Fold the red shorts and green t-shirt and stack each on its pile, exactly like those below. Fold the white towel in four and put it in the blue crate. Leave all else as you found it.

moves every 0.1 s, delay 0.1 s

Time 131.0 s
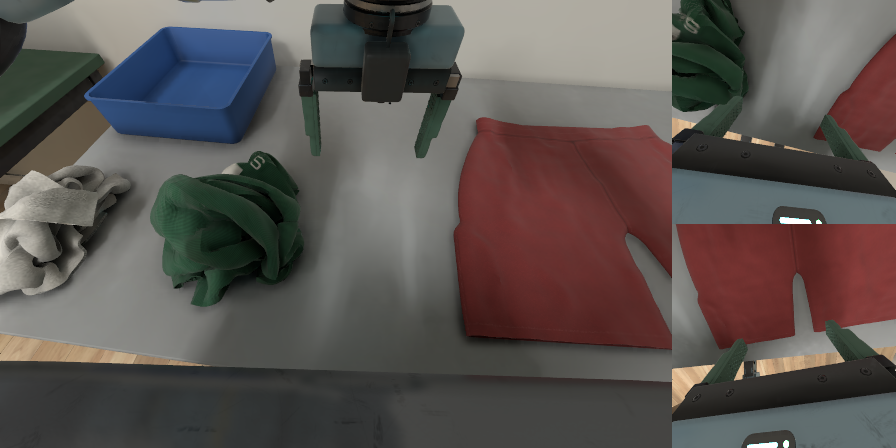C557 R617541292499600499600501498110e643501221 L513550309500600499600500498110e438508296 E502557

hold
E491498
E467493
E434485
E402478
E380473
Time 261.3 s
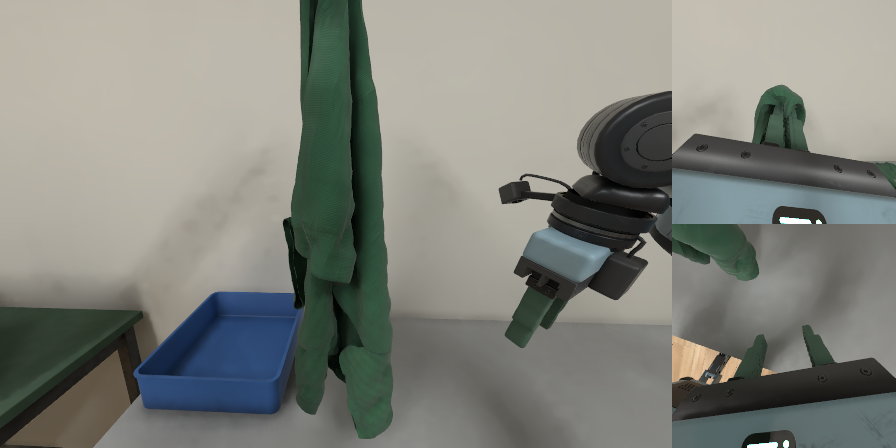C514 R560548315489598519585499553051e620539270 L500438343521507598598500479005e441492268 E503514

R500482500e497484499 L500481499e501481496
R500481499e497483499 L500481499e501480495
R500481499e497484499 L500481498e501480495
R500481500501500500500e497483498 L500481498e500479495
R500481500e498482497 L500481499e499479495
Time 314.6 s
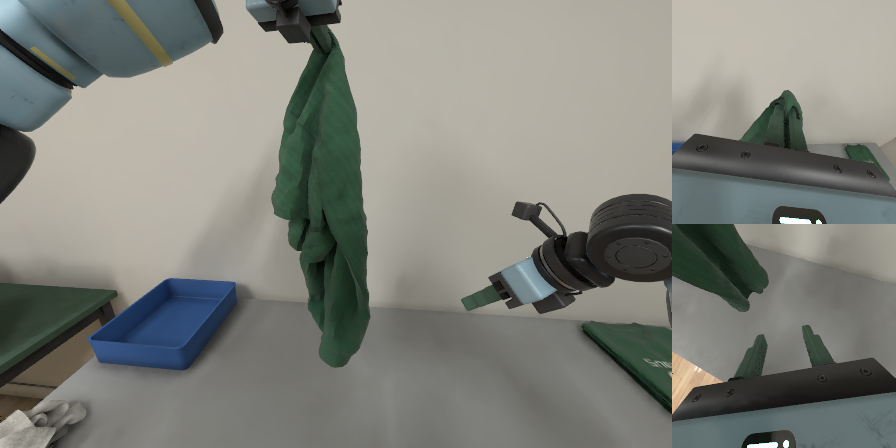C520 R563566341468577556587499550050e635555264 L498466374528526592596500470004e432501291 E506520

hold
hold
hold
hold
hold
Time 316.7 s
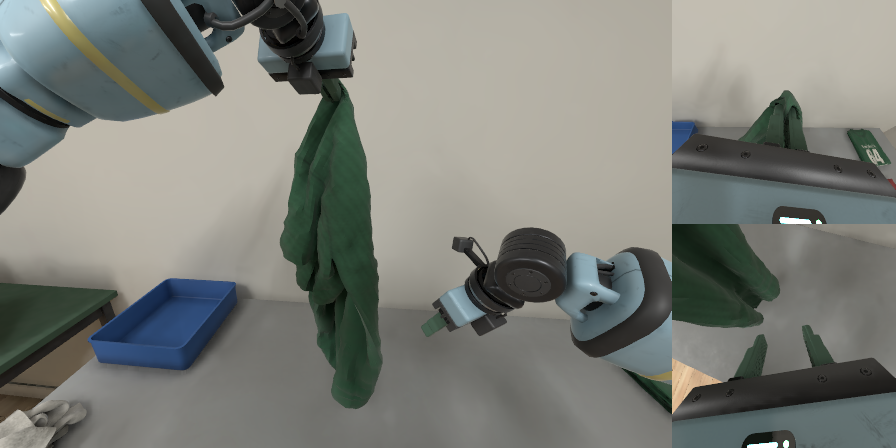C520 R548588345477587544589501545050e622560278 L502488367527538588596500471004e425506294 E506520

R481526506495502498497 L484522510497500501500
R480527505494502497500 L479522513497500501500
R480527506494501497500 L477521514496500501500
R480527506494502497500 L478521513497500501500
R481527506494502497500 L480521512498499501500
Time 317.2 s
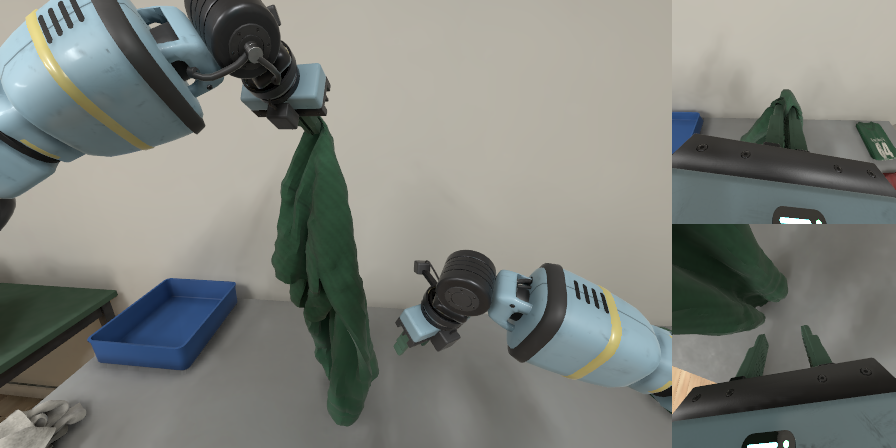C520 R538601348482592536591501542047e613564285 L492499372526544586596500471004e418512295 E506520

R481527506494502498500 L480521513498499501500
R481527506495502498500 L480519513498499501500e486509499
R481526505495502497500 L480519513498499501500
R481524505495502497500 L479518512498499500500
R482524505495502498500e474505509 L479518512498499500500
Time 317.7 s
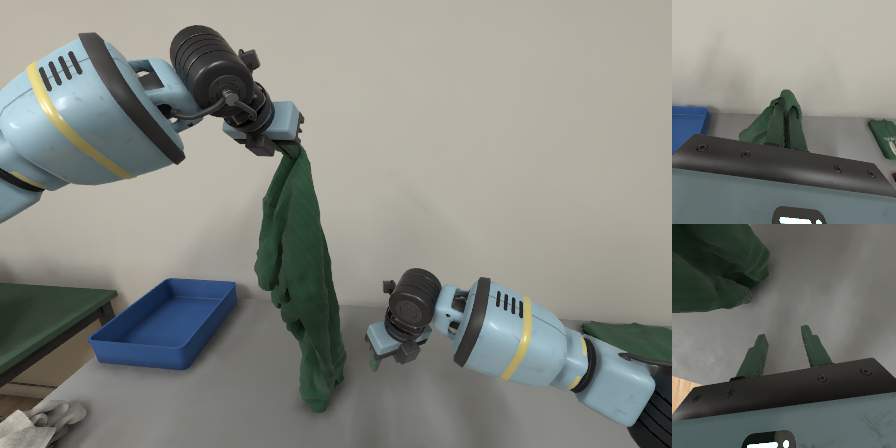C520 R527616351488596526592501538047e598569291 L481511379524548584596500472004e410518295 E506520

R483523505495501498500 L481516512498500500500
R485521505495501498500 L482515512498500501500
R486520504496502498500 L482514511498499501500
R487518504496502498500 L483512510
R488516503497501498500 L484511510499499500500
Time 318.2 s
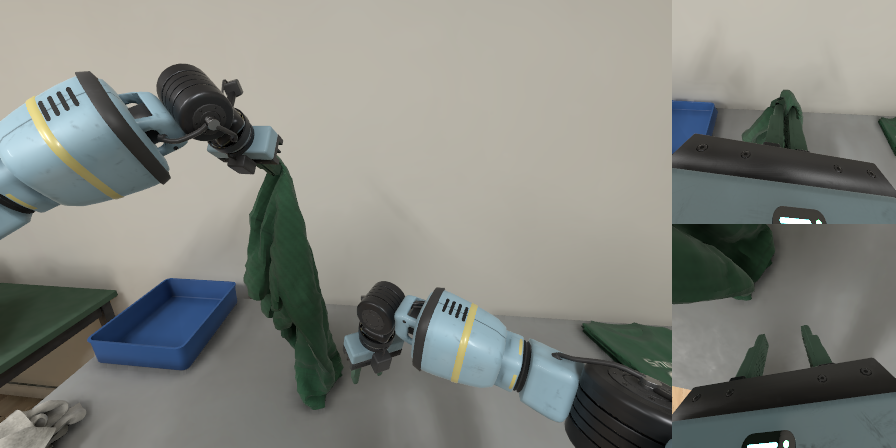C520 R518628354493598517594500535047e584573295 L470520386523552583596500474004e405523295 E506520

R489514503497501499500 L485509509
R491512503498501499500 L488508507499500500500
R495507501 L494505504
R499502500500500500500
hold
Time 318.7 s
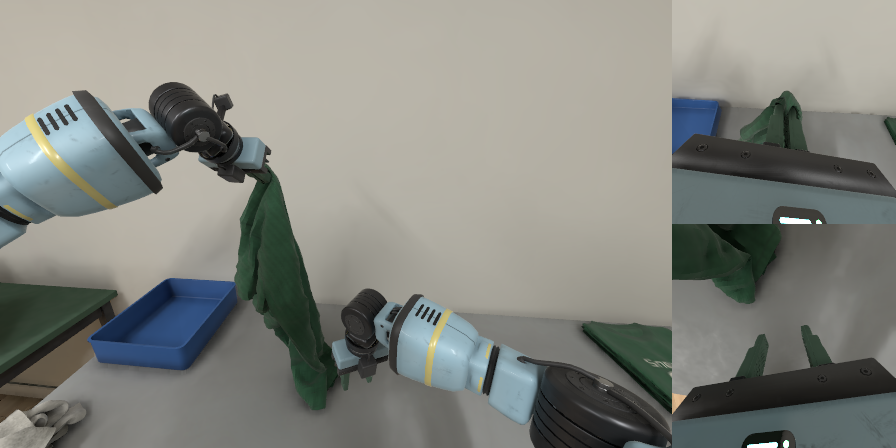C520 R514634355496599514594500534047e574575296 L464524389522553582596500474004e402526295 E506520

hold
hold
E499505
E495525
E489555
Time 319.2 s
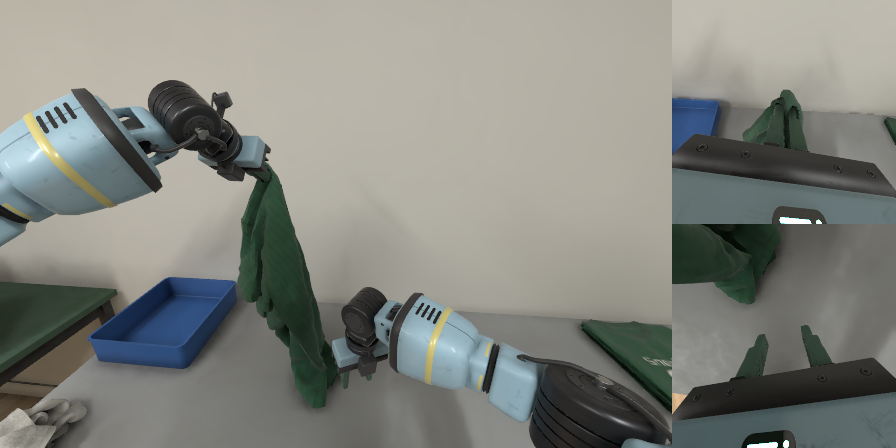C522 R513633355495599513594500535047e574574296 L463523389522553582597500474004e401526295 E505522

E484583
E481595
E483586
E489557
hold
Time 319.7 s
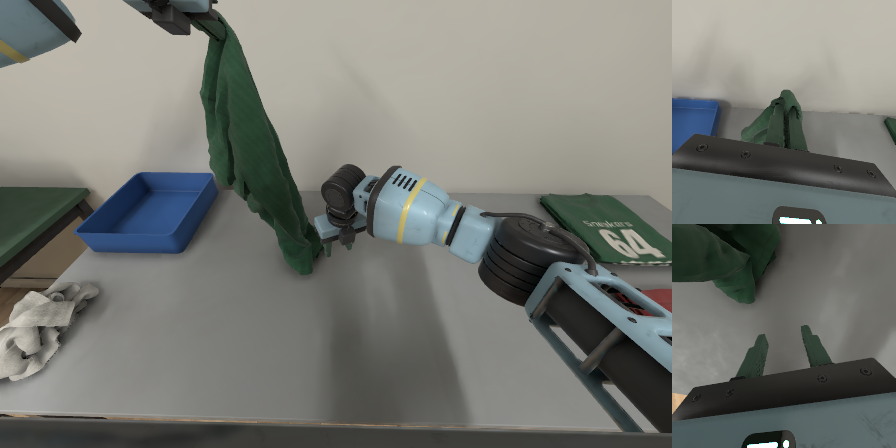C545 R503623360494599513591500542047e568565306 L450513389515553584598500482004e396516290 E501545

hold
hold
hold
hold
hold
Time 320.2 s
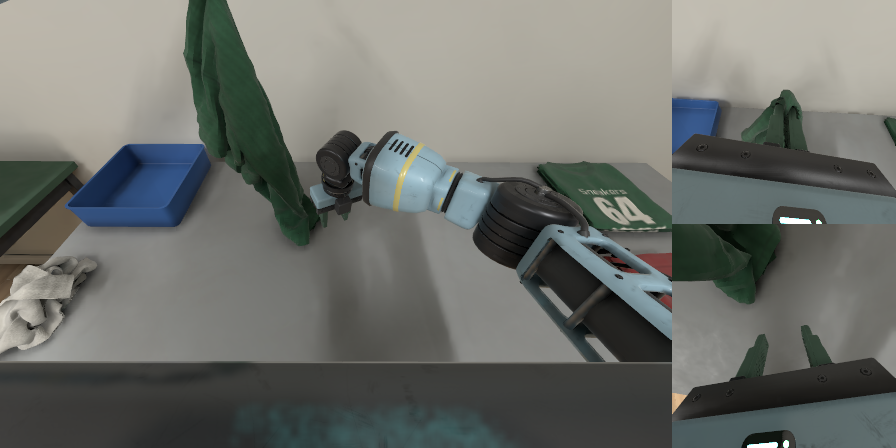C549 R501622360494599513590500543047e567563307 L448512390514553584599500484004e395515290 E500549

hold
hold
hold
hold
hold
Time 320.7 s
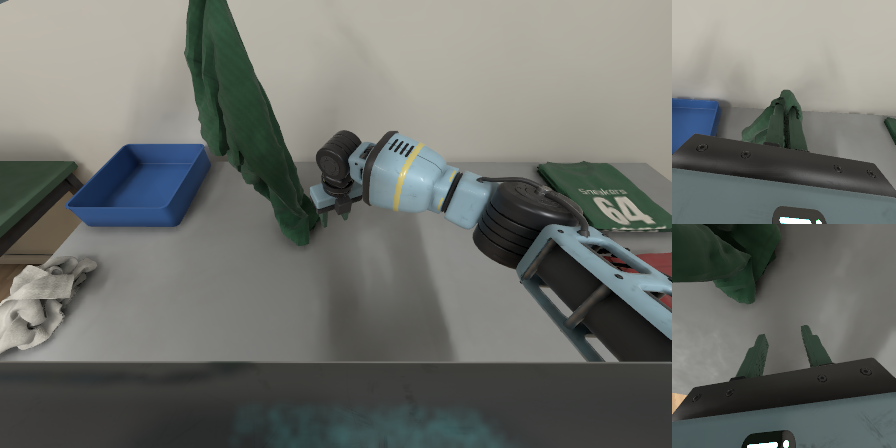C549 R501622360494599513590500543047e567563307 L448512390514553584599500484004e395515290 E500549

hold
hold
hold
hold
R495505503500498500500 L496502501
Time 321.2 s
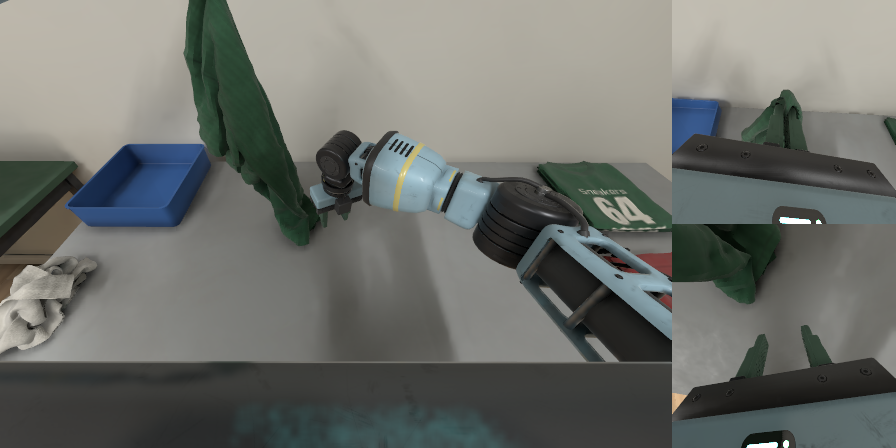C549 R501622360494599513590500543047e567563307 L448512390514553584599500484004e395515290 E500549

R489510506501495501500 L491506503499500500500
R485514508502494501500 L486509505
R483516510503493501500 L484509505
R481518511503492502500 L484510505499500501500
R480519511503492502500 L484511505
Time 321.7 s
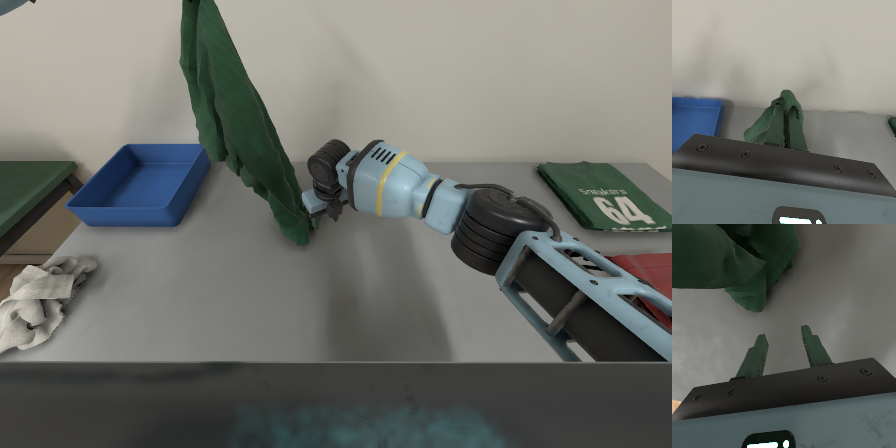C549 R494629364491598515585500552047e559565306 L442516392514554583599500484004e393517289 E500549

R480518511503492502500 L484510505499500500500
R481517510503492502500 L484510505
R484514509503493501500 L487508504499500500500
R488511507502495501500 L490507503
R494506504
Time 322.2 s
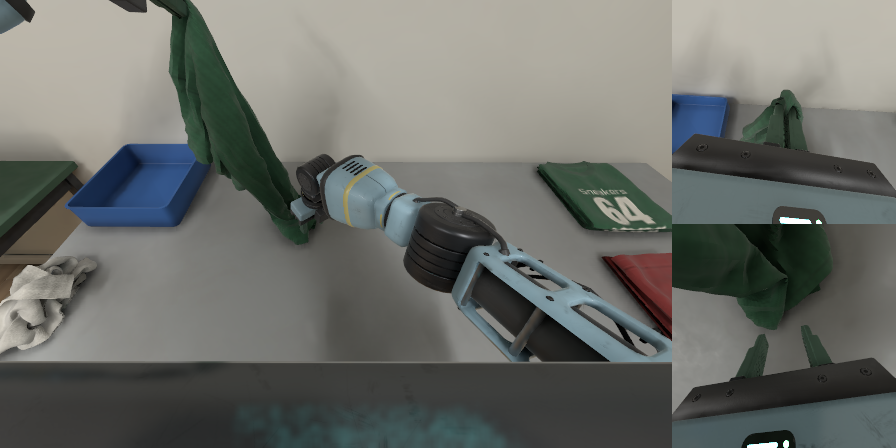C549 R484638370485597518577500564047e541568302 L434521394514556582599500483004e391520288 E500549

R499502501501499500500 L498501500
hold
R501500500
hold
L500499500
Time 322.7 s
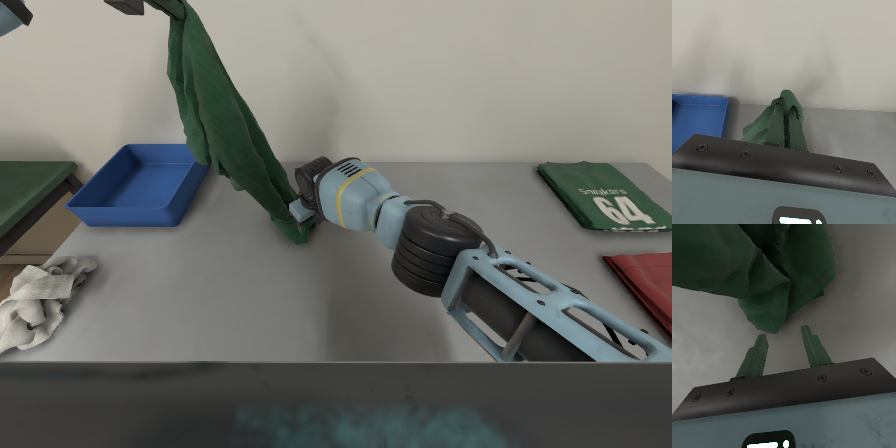C549 R483639370484597518576500565047e536567300 L433522394514556582599500483004e390521288 E500549

R500500500
hold
hold
L500500500
hold
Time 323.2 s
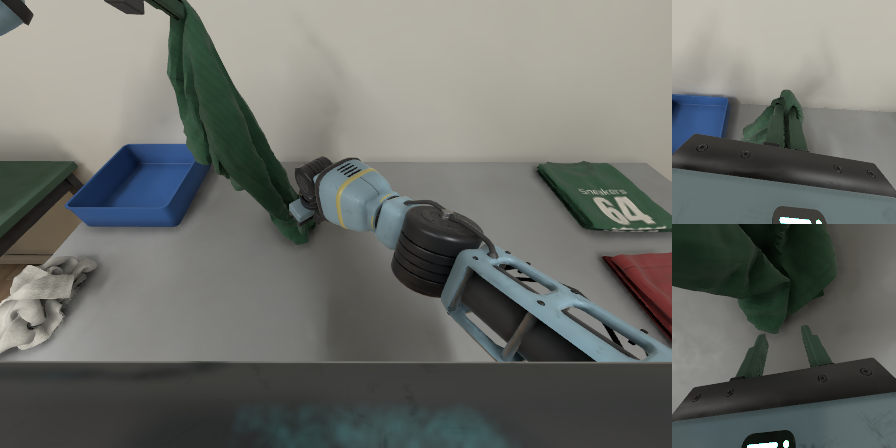C549 R483639370484597518576500565047e536567300 L433522394514556582599500483004e390521288 E500549

hold
R496500499502502501500
R490502498505506503500
R488506498507509505500
R487509498508510506503
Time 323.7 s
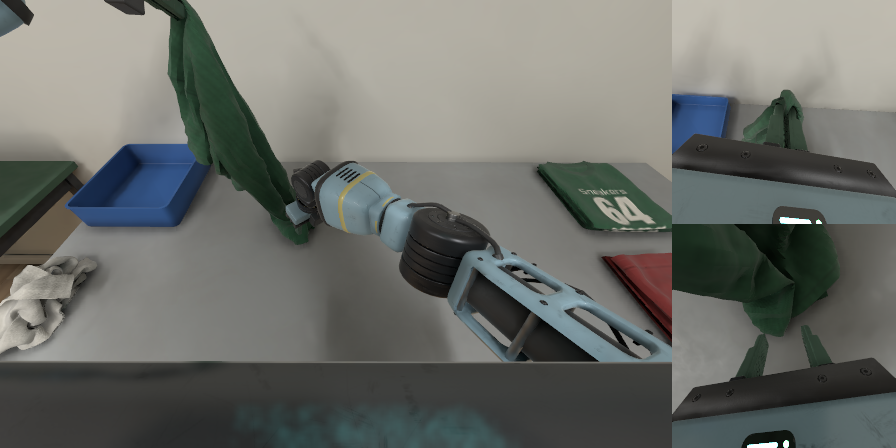C549 R480640370483595524580499561047e539569301 L433522394514556582599500483004e390521288 E500549

R489513499508510506500
R492517500508509506500e505510497
R497521500505506504500e499510495
R500524500502502501500e490510492
R500521499
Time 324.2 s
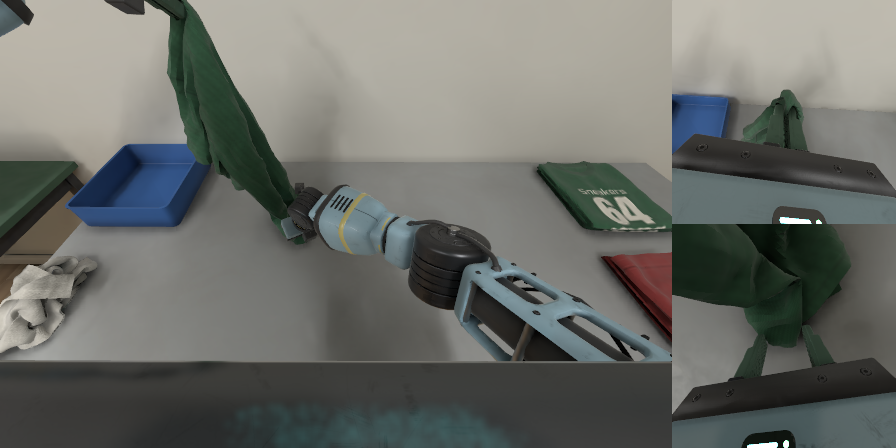C549 R476649369479590538588500548050e543575299 L433522395514556582599500483004e390521288 E500549

R500512500
R500505501
hold
hold
hold
